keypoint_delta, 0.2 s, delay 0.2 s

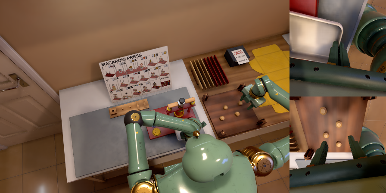R 501 1058 454, 0 100 0, 47 0 -88, 50. L 179 1182 296, 0 100 -1, 25 -1 -97, 2. Base. Camera 1240, -5 90 43, 100 5 0

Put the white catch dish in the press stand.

R500500500 L488503542499500506501500497 B500500500
